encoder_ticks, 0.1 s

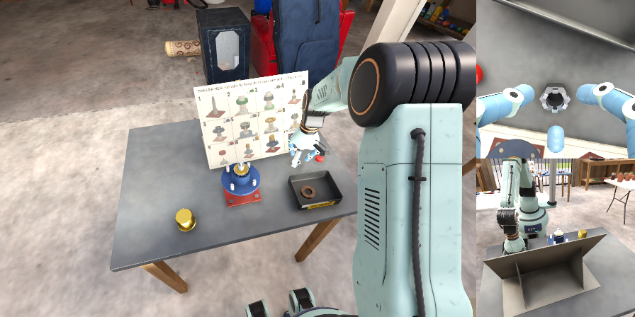R joints 16 32 93 4 45 -94, 496 -146 37, 0 0 -100, 24 97 0, 47, tips 0 -32 146, 27 16 147, -27 16 147. Torso joints 228. Base. Camera 50 193 650, 62 -15 -77, -23 -97 0
2228,2416,3106,2092,2563,973,47,0,-32,146,27,16,147,-27,16,147,228,0,0,2048

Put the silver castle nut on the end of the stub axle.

2225,2439,3103,2093,2541,985,42,0,-28,146,23,13,147,-23,13,147,228,0,0,2048
